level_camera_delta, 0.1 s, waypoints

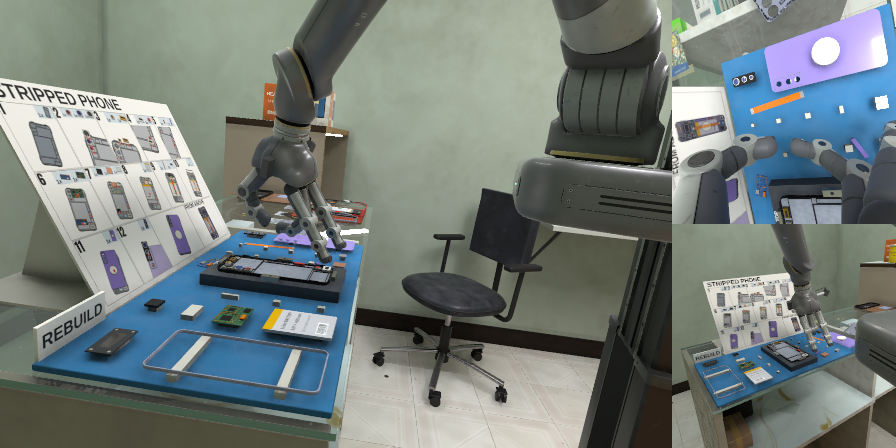R -100 179 760, -14 95 29, 90 24 -35, 14, tips 0 -20 158, 30 125 157, 0 17 160, -30 125 157. Base. Camera 240, 2 21 98, 100 -10 0

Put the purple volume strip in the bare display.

R500507500500499500501t500500500i500500500m500500500r500501499 B500500500
